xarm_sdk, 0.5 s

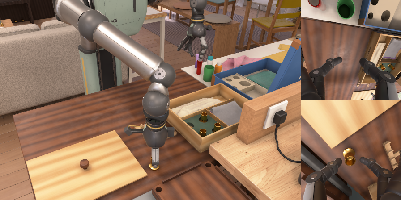R 681 -282 852, -8 6 -99, -77 63 10, 40, tips 0 -30 145, 23 102 129, 0 28 147, -23 102 129. L 396 229 979, 17 -11 -98, 98 -9 18, 40, tips 0 30 145, 23 -102 129, 0 -28 147, -23 -103 129. Base. Camera 1165 -716 1505, -63 54 -55, 65 76 0
right.set_servo_cartesian([681.3, -282.5, 851.6, 174.0, -0.1, -129.4])
right.set_gripper_position(270)
right.move_thumb(0.0, -29.8, 144.9)
right.move_index(23.0, 102.3, 128.9)
right.move_middle(0.0, 27.9, 146.5)
right.move_ring(-23.0, 102.2, 129.4)
left.set_servo_cartesian([395.7, 228.9, 979.0, 169.7, 5.3, 83.9])
left.set_gripper_position(267)
left.move_thumb(0.0, 29.6, 145.1)
left.move_index(23.0, -102.3, 129.0)
left.move_middle(0.0, -27.8, 146.5)
left.move_ring(-23.0, -103.1, 128.6)
base.move(0.0, 0.0, 0.0)

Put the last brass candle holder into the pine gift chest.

right.set_servo_cartesian([681.8, -283.1, 844.5, 174.1, -0.1, -129.4])
right.move_thumb(0.0, -29.7, 144.8)
right.move_index(23.0, 102.0, 129.7)
right.move_middle(0.0, 28.0, 146.4)
right.move_ring(-23.0, 102.1, 129.5)
left.set_gripper_position(272)
left.move_thumb(0.0, 29.6, 145.3)
left.move_index(23.0, -102.3, 129.5)
left.move_middle(0.0, -28.1, 146.4)
left.move_ring(-23.0, -103.6, 128.9)
base.move(0.0, 0.1, 0.0)
